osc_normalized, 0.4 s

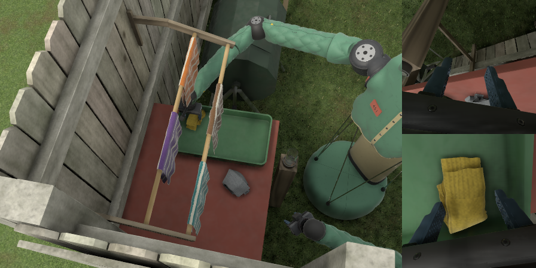R 819 -545 48, 0 0 -100, 79 -62 0, 74. L 650 153 55, 7 -48 -88, 99 15 0, 49. Base. Camera 1053 346 1820, -12 -40 -91, -89 45 -8

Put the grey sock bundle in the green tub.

[-0.013, 0.069, 0.206, -0.016, -0.068, 0.027, -0.39, 0.000, 0.001, 0.000, 0.000, 0.000, 0.000, 0.11, 0.000, 0.000, 0.000]
